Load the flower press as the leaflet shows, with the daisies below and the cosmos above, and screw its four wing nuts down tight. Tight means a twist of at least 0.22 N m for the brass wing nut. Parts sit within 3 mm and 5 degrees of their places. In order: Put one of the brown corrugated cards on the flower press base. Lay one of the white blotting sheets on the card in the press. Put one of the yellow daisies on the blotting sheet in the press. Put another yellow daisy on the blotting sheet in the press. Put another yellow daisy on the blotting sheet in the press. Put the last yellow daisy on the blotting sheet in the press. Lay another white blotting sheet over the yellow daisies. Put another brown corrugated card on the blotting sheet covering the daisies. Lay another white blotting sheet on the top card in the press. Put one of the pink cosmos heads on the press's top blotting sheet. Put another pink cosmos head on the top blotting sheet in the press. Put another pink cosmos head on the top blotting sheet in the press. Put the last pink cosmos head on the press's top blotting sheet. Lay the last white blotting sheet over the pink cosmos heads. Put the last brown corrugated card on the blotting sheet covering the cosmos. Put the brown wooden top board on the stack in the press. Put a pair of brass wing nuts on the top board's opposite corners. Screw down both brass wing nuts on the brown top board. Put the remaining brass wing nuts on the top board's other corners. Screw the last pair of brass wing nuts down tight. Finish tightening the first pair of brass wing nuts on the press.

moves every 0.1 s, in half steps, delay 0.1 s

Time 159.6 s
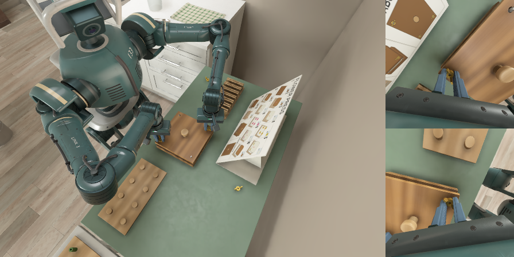C558 R459699355501600500401501516017e437624286 L514699371500600501401500517017e523625441

R500500498500612502500 L500500500500612500500
R498500499498612500500 L500500500500612500500e500500500
R498500499498612500500 L500500500500612500500
R498500499500610502500 L500500500500612500500e500494498
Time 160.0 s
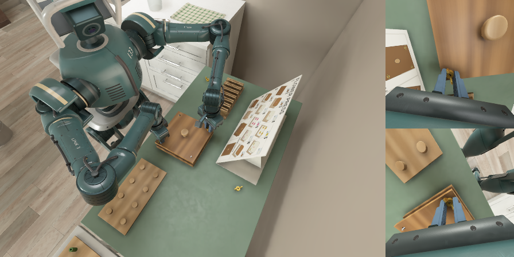C558 R459699355501600500446501584017e437625285 L514699371500600501446499584017e523626441

R498500499500610502500 L500500500500612500500
R498500499500612500500 L500500500500612500500
R498500500500612500500 L500500500500612500500
R498500500500612502500e497508497 L500500500500612500500e500500498
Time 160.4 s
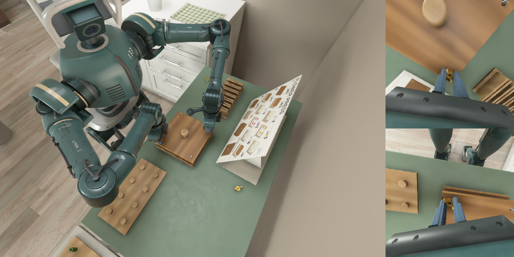C558 R459699355501600500526500597017e436629285 L514699371501600501527498596017e523626441

R498500500500612502500 L500500500500612502500
R498500500500612500500 L500500500500612502500e500496500
R498498500500612500500 L500500500500612500500
R498498500500612500500 L500500500498612500500
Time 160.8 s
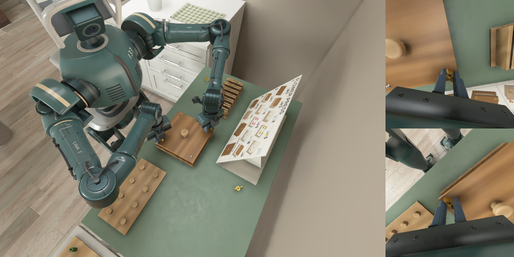C558 R459699355501600500589499545017e435631284 L514699371500600502589499545017e523626441

R498498500500586502500 L500500500498586500500e500500500
R498498500500542502500 L500500500500542500500
hold
hold
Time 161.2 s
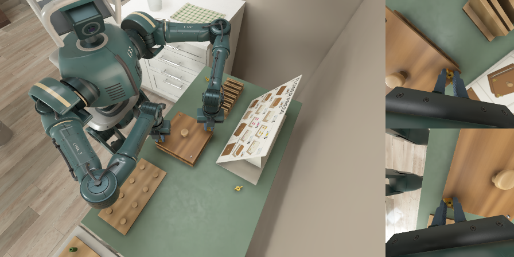C558 R459699355500600500600500497016e435633284 L514699371500600501600500496017e523625441

R500500500500500500510 L500500500500500500510
R500500500500500500507 L500500500500500500507
hold
hold
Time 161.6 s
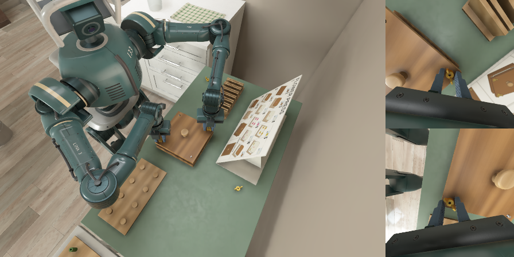C558 R459699355500600500600500497023e435633284 L514699371500600501600500496024e523625441

R500498500500492500530 L500500500500492500530
R500498500500452500500 L500500500500454500500
R500500502500412500500 L500500500500412500500
R500500502500392500500 L500500500500392500500e500498498
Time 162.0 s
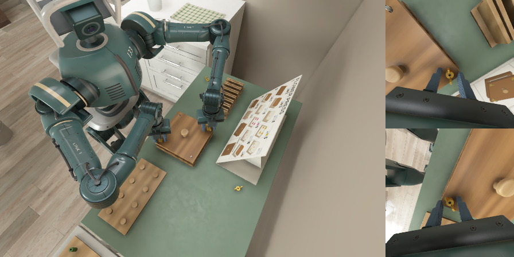C558 R459699355500600500598500521037e435633284 L513700370500600501598499520042e523626441

R500500500500388500500e505482503 L500500500500388500500
R500500498500388500500 L500498500500388500500e500498498
R500500500500390500500 L500498500500390500500
R500500500500388500500 L500500500500388500500
